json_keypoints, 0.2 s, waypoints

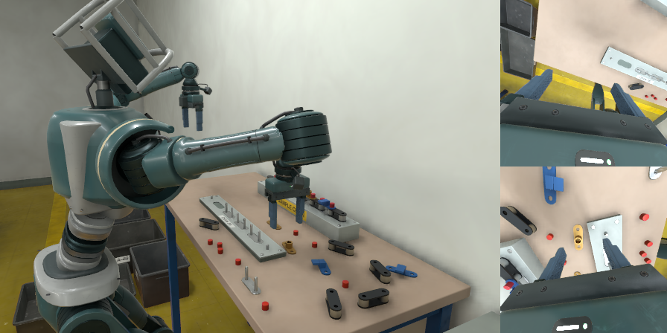R 415 -221 939, 0 1 -100, -99 15 0, 69. L 421 364 1130, 0 0 -100, 0 -100 0, 110. Base. Camera -164 -906 1316, 54 80 -25, 83 -56 0
{"right": {"points": [414.2, -222.0, 1059.4, 459.0, -228.0, 939.5, 370.5, -214.4, 939.2]}, "left": {"points": [421.2, 364.6, 1249.7, 421.3, 299.4, 1129.8, 421.1, 429.4, 1129.6]}, "base": [0.0, 0.0, 0.000]}

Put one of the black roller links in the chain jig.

{"right": {"points": [419.8, -320.6, 1059.4, 454.3, -349.7, 939.5, 385.5, -292.4, 939.2]}, "left": {"points": [421.1, 364.3, 1250.0, 421.1, 299.1, 1130.1, 421.0, 429.1, 1129.9]}, "base": [0.3, 0.5, 0.000]}
